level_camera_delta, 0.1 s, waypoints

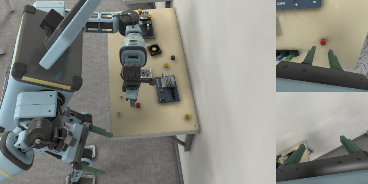R -129 930 422, 86 51 -9, -18 13 -98, 110. L -52 1226 813, -1 100 0, -18 0 -98, 40. Base. Camera 1272, -2 82 57, 100 3 0

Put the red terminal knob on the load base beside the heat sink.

R499500500500500500500 L507510499501500499500 B500500500
